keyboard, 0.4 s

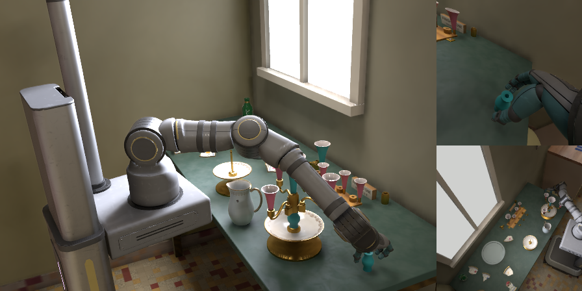R 331 720 934, -10 93 36, 96 0 27, 51, tips 13 7 105, 20 71 106, 5 71 105. Base. Camera 761, -3 38 92, 100 7 0

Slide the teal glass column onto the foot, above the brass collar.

> f5 x8
